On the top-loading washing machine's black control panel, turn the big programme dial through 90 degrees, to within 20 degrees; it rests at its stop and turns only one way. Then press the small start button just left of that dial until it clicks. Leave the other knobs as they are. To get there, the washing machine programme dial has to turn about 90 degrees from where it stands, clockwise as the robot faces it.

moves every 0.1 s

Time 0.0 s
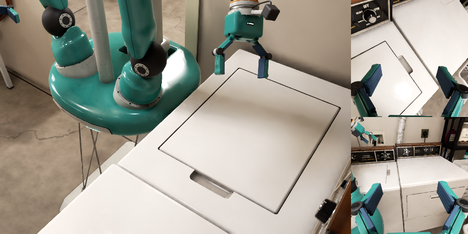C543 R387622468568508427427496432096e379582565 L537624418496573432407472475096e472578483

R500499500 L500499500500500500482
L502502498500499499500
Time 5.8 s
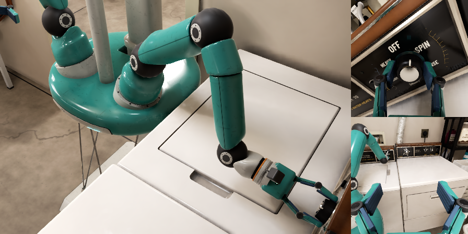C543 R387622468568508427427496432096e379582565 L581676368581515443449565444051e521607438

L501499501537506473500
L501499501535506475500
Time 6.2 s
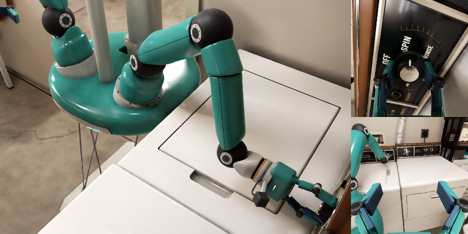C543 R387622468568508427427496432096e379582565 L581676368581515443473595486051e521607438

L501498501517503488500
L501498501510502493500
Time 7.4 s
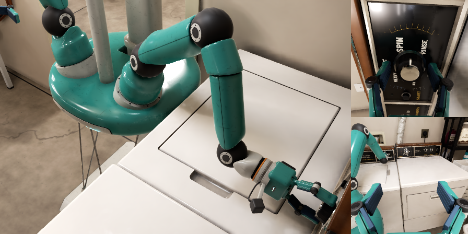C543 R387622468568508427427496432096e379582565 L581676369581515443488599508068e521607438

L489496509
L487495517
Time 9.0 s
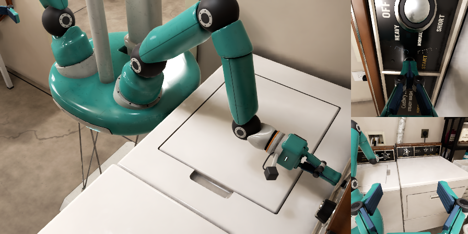C543 R387622468568508427427496432096e379582565 L592675389581515443488599508000e525602448

hold
L499499500
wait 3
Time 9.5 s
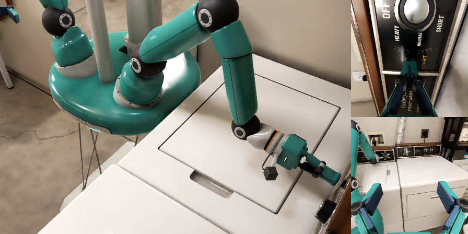C543 R387622468568508427427496432096e379582565 L592675388581515443488599508000e525602448

L504499498
L508500495
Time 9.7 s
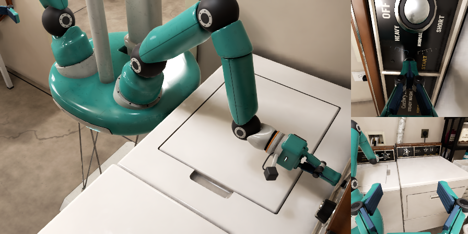C543 R387622468568508427427496432096e379582565 L592674388581515443488599508000e525602448

L508501494
L506500496
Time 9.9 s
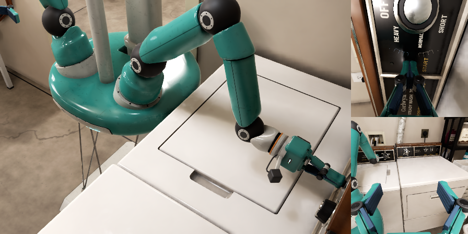C543 R387622468568508427427496432096e379582565 L594675387581515443488599508000e526603447

L504499497
L505500497
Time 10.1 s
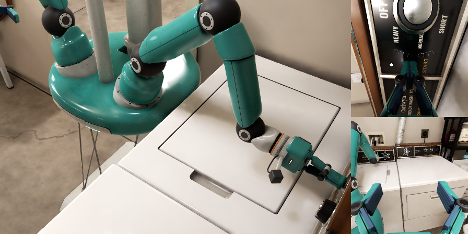C543 R386622469568508427427496432096e379582565 L594675387581515443488599508000e526603447

hold
hold
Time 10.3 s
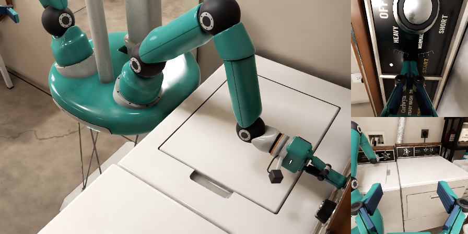C543 R386622469568508427427496432096e379582565 L594675387581515443488599508000e526603447

L498498501
L491496507501500500540
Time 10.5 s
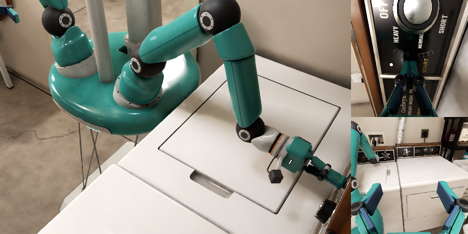C543 R387622468568508427427496432096e379582565 L594675387581515443488599508000e526603447

L479493515503500504540
L470489521506500509540
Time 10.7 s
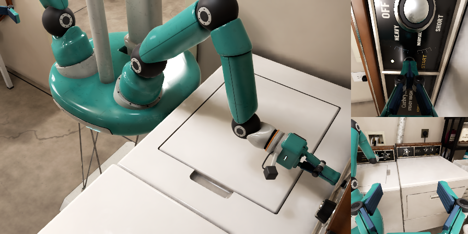C543 R387622468568508427427496432096e379582565 L590674390580518443485598510000e523599450

L468484523508500511540
L469481523509500512540
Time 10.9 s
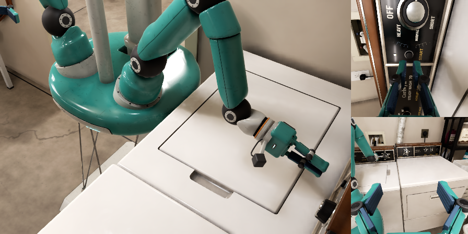C543 R387622468568508427427496432096e379582565 L583671395578528444477596516019e516592457

L471478521509499512540
L474476519508499511540
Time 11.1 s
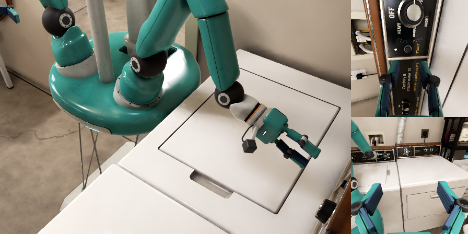C543 R387622468568508427427496432096e379582565 L576666400576538447469592522041e508585465

L481480513506500508540
L489487507503501505540
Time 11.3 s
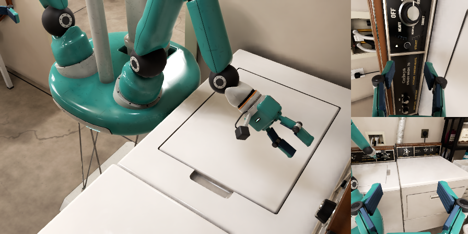C543 R387622469568508427427496432096e379582565 L571661403573545449463589526061e503582473

L496494503501501503535
hold
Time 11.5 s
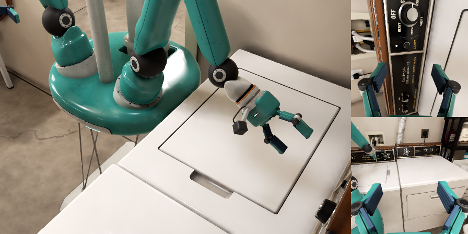C543 R387622468568508427427496432096e379582565 L570660403572548449461588527088e501581475

L500498500
hold
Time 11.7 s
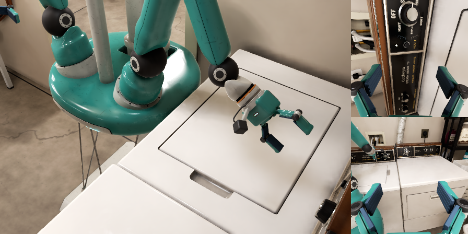C543 R387622468568508427427496432096e379582565 L570660404571548449461588527096e501581475

hold
hold
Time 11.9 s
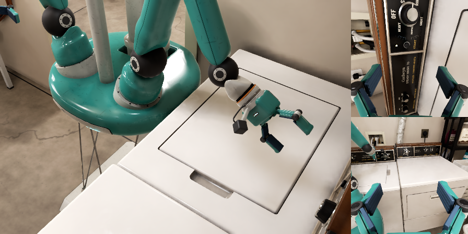C543 R387622468568508427427496432096e379582565 L570660403571548449461588527096e501581475

hold
hold
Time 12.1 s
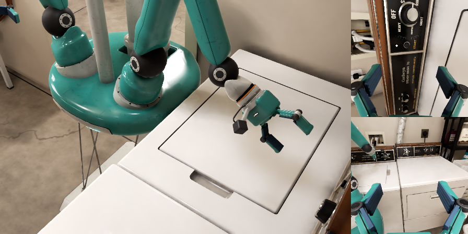C543 R387622468568508427427496432096e379582565 L570660403571548449461588527096e501581475

hold
hold
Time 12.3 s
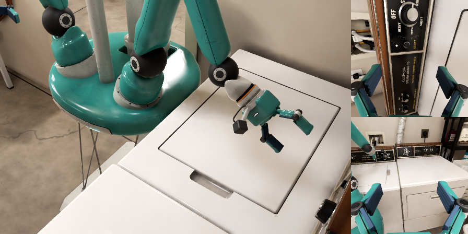C543 R387622468568508427427496432096e379582565 L570660403571548449461588527096e501581475

hold
hold
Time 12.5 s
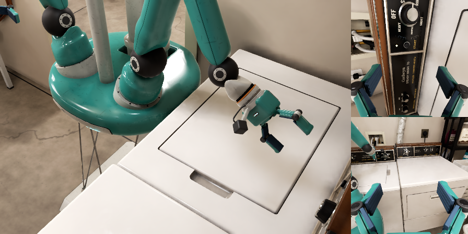C543 R387622468568508427427496432096e379582565 L570660403571548449461588527096e501581475

hold
hold
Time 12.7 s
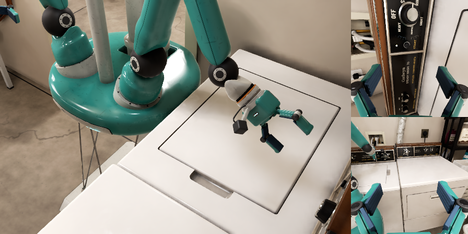C543 R387622468568508427427496432096e379582565 L570660403571548449461588527096e501581475

hold
hold
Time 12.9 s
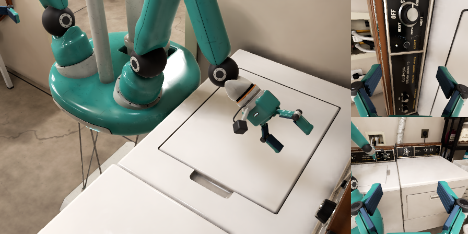C543 R387622468568508427427496432096e379582565 L570660403571548449461588527096e501581475

hold
hold
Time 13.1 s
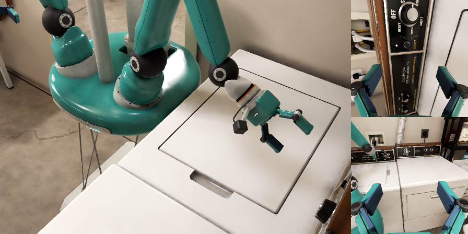C543 R387622468568508427427496432096e379582565 L570660403571548449461588527096e501581475

done
